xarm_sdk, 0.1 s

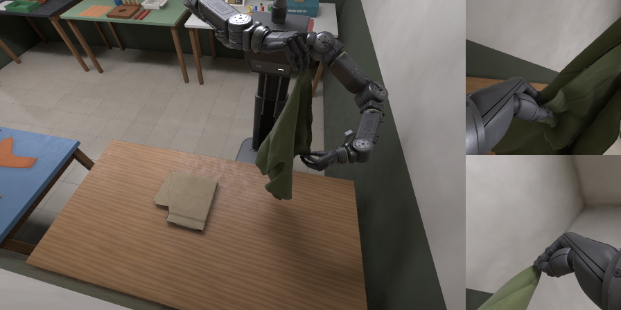R 560 154 731, 30 73 -61, 23 57 79, 0, tips 12 37 104, 20 37 104, 4 44 107, -11 38 102, -23 40 92. L 571 235 377, -23 -93 -28, -97 24 0, 0, tips 13 -32 106, 19 -43 106, 3 -41 106, -11 -38 102, -23 -41 92. Base. Camera 1081 147 1045, -53 -21 -82, -31 95 -4
right.set_servo_cartesian([560.0, 153.6, 731.5, 127.8, 0.0, 157.7])
right.set_gripper_position(0)
right.move_thumb(11.7, 37.3, 104.0)
right.move_index(19.5, 36.9, 103.7)
right.move_middle(4.1, 43.9, 107.4)
right.move_ring(-10.6, 38.5, 101.9)
right.move_little(-22.6, 40.1, 92.2)
left.set_servo_cartesian([571.0, 235.2, 376.9, 179.8, -74.0, -103.4])
left.set_gripper_position(0)
left.move_thumb(12.6, -31.9, 105.9)
left.move_index(19.2, -42.5, 105.7)
left.move_middle(2.7, -41.0, 106.1)
left.move_ring(-10.6, -38.5, 102.4)
left.move_little(-23.4, -41.5, 91.9)
base.move(0.0, 0.0, 0.0)

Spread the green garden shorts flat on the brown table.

right.set_servo_cartesian([559.7, 153.3, 732.0, 127.8, 0.0, 157.7])
right.move_thumb(14.8, 56.7, 94.9)
right.move_index(15.9, 29.0, 99.7)
right.move_middle(4.1, 34.2, 102.4)
right.move_ring(-10.6, 38.3, 101.8)
left.set_servo_cartesian([571.1, 235.2, 377.3, 180.0, -74.0, -103.6])
left.move_thumb(15.5, -59.3, 94.2)
left.move_index(15.7, -27.5, 99.6)
left.move_middle(3.8, -33.4, 102.2)
left.move_ring(-10.5, -38.3, 102.4)
left.move_little(-22.7, -39.9, 91.7)
